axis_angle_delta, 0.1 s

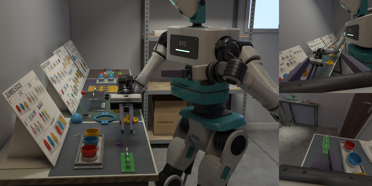R 510 137 881, 37 75 -55, 89 -45 0, 22. L 348 240 1110, 4 -99 -15, -100 -4 0, 128. Base. Camera 1081 1181 1325, -50 -83 -24, -86 51 1

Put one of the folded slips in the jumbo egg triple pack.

right position: 1.5 2.6 -1.8; rotation: 0.61 0.32 -0.72 0.1
left position: 0.0 0.0 0.0; rotation: 0.01 0.04 -1.00 0.1
base: 0.0 0.0 0.0
